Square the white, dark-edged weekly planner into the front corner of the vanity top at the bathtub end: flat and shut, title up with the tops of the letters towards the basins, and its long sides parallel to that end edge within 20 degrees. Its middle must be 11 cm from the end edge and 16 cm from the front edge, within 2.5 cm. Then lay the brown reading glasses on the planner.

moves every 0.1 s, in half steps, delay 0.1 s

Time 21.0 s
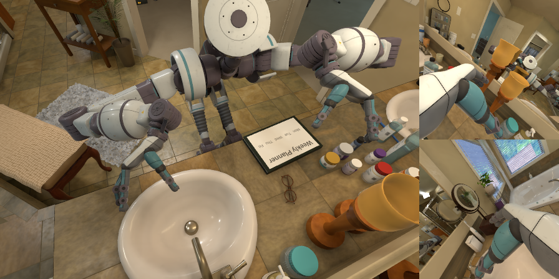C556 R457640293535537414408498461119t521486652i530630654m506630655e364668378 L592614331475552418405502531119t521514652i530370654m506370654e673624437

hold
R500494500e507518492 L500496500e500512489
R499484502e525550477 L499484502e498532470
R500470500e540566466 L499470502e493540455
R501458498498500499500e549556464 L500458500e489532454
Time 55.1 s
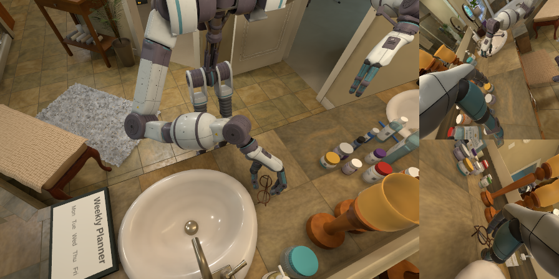C556 R549680313500584446592479468042t520522653i530585654m506583654e423679385 L646629402512599498568493573119t521514652i530370654m506370654e673590529

R369488468494542494500
R369488468495542496500
R371490468496542499500
R371490468498542499500
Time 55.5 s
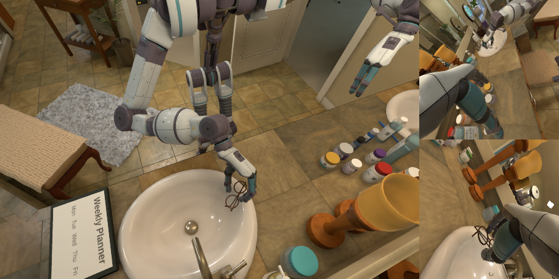C556 R524678308491582444580473447041t519522653i529585654m506583654e409679396 L647629402512599498568493573119t521514652i530370654m506370654e673590529

R372492467500540500500
R370496466503540503500
R369500463504540506500
R369504463504540506500
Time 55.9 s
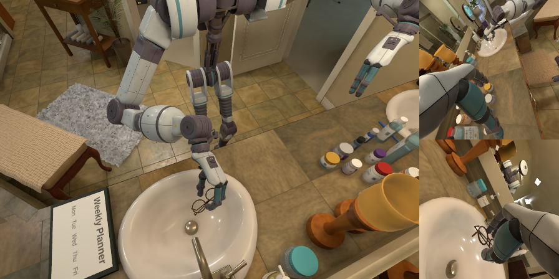C556 R494676301475583450559472424041t519522653i529585654m506583654e399678403 L647629402512599498568493573119t521514652i530370654m506370654e673590529

R371508464506540506500
R371510464506538506500e470482506
R369508461509536505500e469478504
R367508463509534505500e469476504
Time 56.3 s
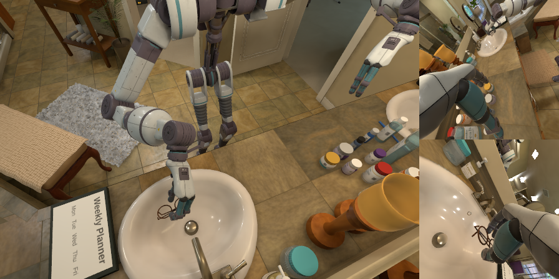C556 R466677294461584462537477410041t519522653i529585654m506583654e393674406 L647629402512599498568493573119t521514652i530370654m506370654e673590529

R367502463508532503500
R365502466508528503500
R365496466508526501500
R365492466508524501500
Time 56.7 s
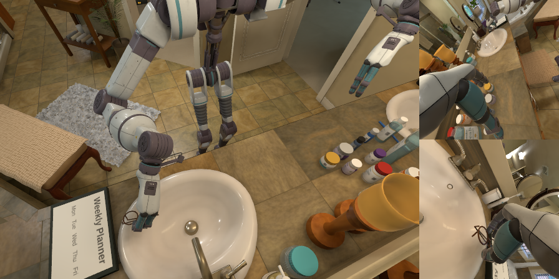C556 R442678288454585475519482403041t519522653i529585654m506583654e386669407 L646629402512599498568493573119t521514652i530370654m506370654e673590529

R365492466509522499500
R367498469507522498500t500510498i500492499e468468501
R372510471505520498500
R384524475505518498500
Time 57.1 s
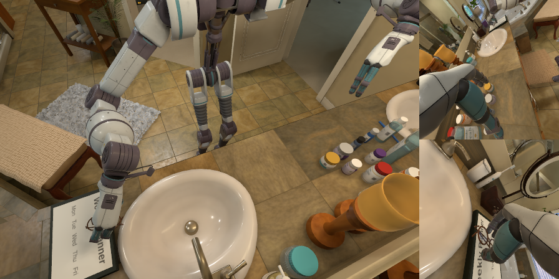C556 R410677281452587490500489401041t519522653i530585655m506583654e380663407 L647629402512599498568493573119t521514652i530370654m506370654e673590529

R409536480504512499500
R439542487503508499500
R469536493500504500500
R488524498
